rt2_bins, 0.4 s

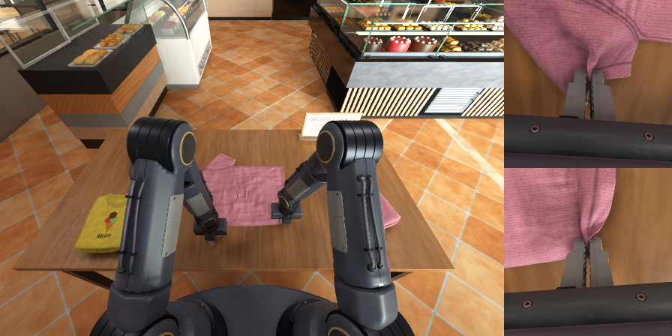R 444 -127 814, 10 0 -99, 0 -100 0, 4. L 381 146 815, 10 0 -99, 1 -100 0, 5. Base. Head 0 49. Camera 51 0 1593, 66 0 -75, 0 -100 0

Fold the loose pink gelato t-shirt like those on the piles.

0 126 128 133 128 128 128 249 126 128 134 128 128 128 240 128 128 128 128 128
